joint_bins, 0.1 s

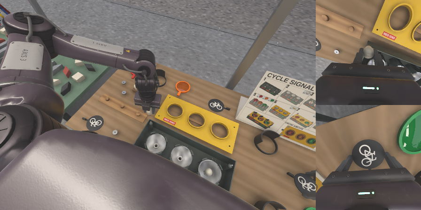R joints 65 53 -111 40 -50 19 6, 461 -567 12, 0 0 -100, -99 16 0, 98. L joints 91 55 -112 116 -70 -10 -13, 392 226 160, 1 0 -100, 30 -96 0, 30. Torso joints 848. Base. Camera 116 32 745, 47 25 -85, 47 -88 0

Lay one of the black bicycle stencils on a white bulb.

127 127 128 126 129 129 128 215 127 121 128 140 125 124 135 52 129 128 128 128
